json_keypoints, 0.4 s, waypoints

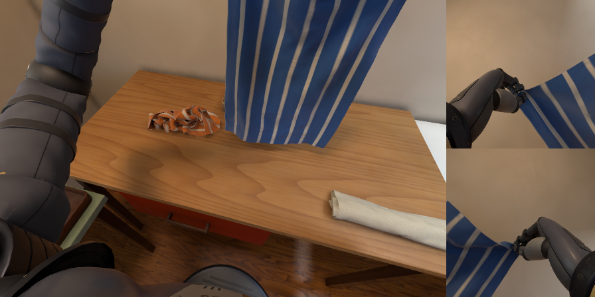R 595 -172 1390, 72 24 -65, 62 20 76, 0, tips 15 40 125, 21 53 126, 4 50 125, -12 48 122, -27 49 109. L 591 116 1389, 73 -22 -65, -62 20 -76, 0, tips 17 -46 121, 23 -59 126, 4 -56 125, -12 -52 122, -28 -53 109. Base. Head 15 52. Camera 123 19 1409, 60 16 -79, 26 -97 0
{"right": {"points": [508.0, -200.6, 1468.3, 588.4, -174.0, 1382.7, 600.8, -170.0, 1397.9], "thumb": [15.2, 40.4, 124.9], "index": [21.5, 52.7, 126.3], "middle": [3.6, 50.3, 125.4], "ring": [-12.4, 47.5, 122.0], "little": [-27.1, 49.4, 109.2]}, "left": {"points": [504.1, 142.2, 1466.8, 585.1, 117.8, 1381.1, 597.5, 113.9, 1396.3], "thumb": [17.4, -46.5, 121.5], "index": [22.5, -58.7, 125.8], "middle": [3.7, -55.6, 124.6], "ring": [-12.3, -51.7, 121.9], "little": [-27.6, -53.2, 109.5]}, "base": [0.0, 0.0, 0.000], "head": [0.261, 0.907]}

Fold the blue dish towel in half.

{"right": {"points": [548.1, -202.9, 1479.1, 636.4, -177.4, 1401.3, 647.6, -174.2, 1417.6], "thumb": [18.6, 71.2, 109.7], "index": [18.9, 34.2, 117.6], "middle": [4.9, 42.1, 121.0], "little": [-28.0, 49.7, 109.0]}, "left": {"points": [544.0, 139.5, 1479.1, 632.4, 116.8, 1400.4, 643.7, 113.8, 1416.6], "thumb": [18.2, -65.8, 111.6], "index": [19.8, -42.6, 119.5], "middle": [4.3, -49.6, 121.7], "ring": [-12.3, -51.6, 121.9], "little": [-27.6, -53.1, 109.5]}}
